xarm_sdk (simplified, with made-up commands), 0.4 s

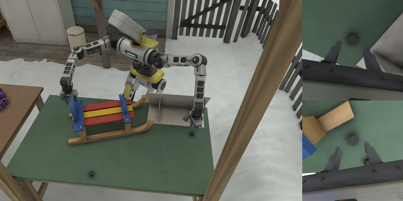R 557 -218 73, 0 0 -100, 61 -79 0, 54. L 212 623 72, 0 0 -100, -65 -76 0, 54. Base. Camera 1222 980 1318, -59 -42 -69, -60 80 2
right.set_servo_cartesian([556.7, -218.3, 72.5, 179.9, 0.3, 37.9])
right.set_gripper_position(418)
left.set_servo_cartesian([212.1, 623.0, 71.9, -179.9, -0.2, -40.2])
left.set_gripper_position(416)
base.move(0.0, 0.0, 0.0)

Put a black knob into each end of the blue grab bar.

right.set_servo_cartesian([556.7, -218.0, 30.3, 179.9, 0.2, 37.9])
left.set_servo_cartesian([212.1, 623.6, 29.3, -179.8, -0.2, -40.2])
